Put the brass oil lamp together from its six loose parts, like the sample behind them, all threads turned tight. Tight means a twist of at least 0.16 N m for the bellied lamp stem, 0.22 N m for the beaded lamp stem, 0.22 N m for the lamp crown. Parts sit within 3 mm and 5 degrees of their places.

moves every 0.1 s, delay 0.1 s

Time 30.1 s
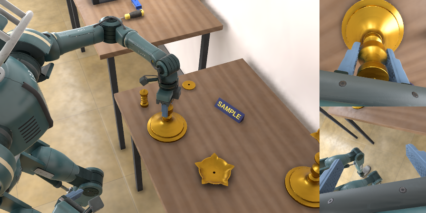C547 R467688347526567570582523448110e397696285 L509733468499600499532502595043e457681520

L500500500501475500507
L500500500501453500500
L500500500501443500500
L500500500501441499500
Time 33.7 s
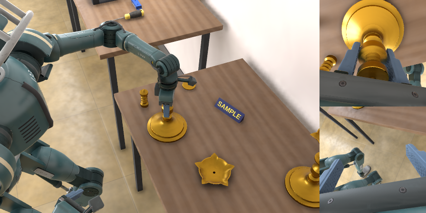C547 R467688347526567570582523448110e397696285 L510733468500600499476499403043e456685520

L499500500501559501500
L499500501501560501500
L499500501501559501500
L499500501500559501500
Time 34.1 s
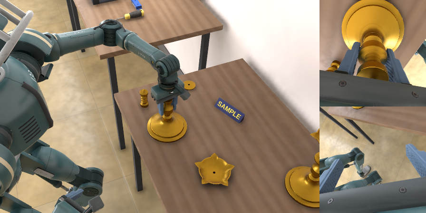C547 R467688347526567570582523448110e397696285 L510733468499600499409499458043e457684520

L500500500500559501500
L500500500500559501500
L500500501500559501500
L500500501501558501500
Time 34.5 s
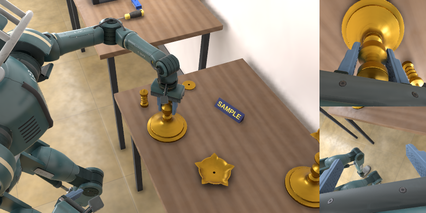C547 R467688347526567570582523448110e397696285 L510733468500600499411500545043e457683520

L500500501501559501500
L500500501501559501500
L500500501501559501500
L500500501501555501500
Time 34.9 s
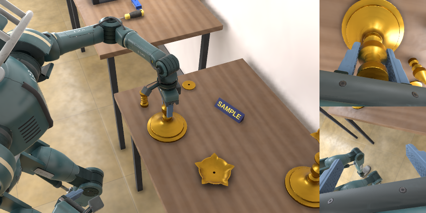C547 R467688347526567570582523448110e397696285 L509733468500600499479501598043e457682520

L500500500501534501500
hold
L500500500501502500500
hold
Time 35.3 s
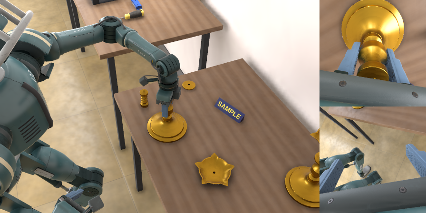C547 R467688347526567570582523448110e397696285 L509733468499600499531502595043e457681520

L500500500501496500510
L500500500501475500507
L500500500501453500500
L500500500501443500500
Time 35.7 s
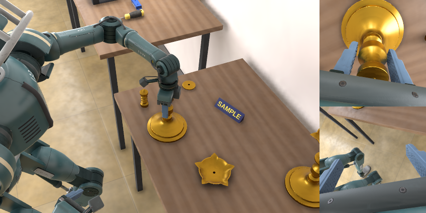C547 R467688347526567570582523448110e397696285 L509733468499600499516501599051e457681520

L500500500500441499500
L500501500500441499500
L500501500500441500500e500500500
L500500500500441500500
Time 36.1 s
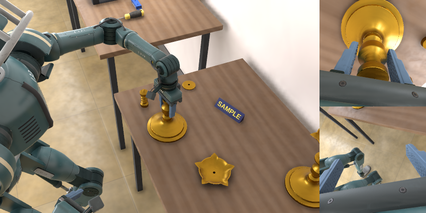C547 R467688347526567570582523448110e397696285 L509733468499600499434500575050e457683520

L500499500500441499500
L500500500500441499500
L500500500500441500500
L500500500500442500500
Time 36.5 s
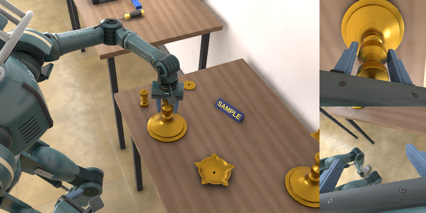C547 R467688347526567570582523448110e397696285 L509733468499600499400499495050e457683520

L500500500500441499500
L500500500500441499500
L500500500500441500500
L500500500500441500500e501500499
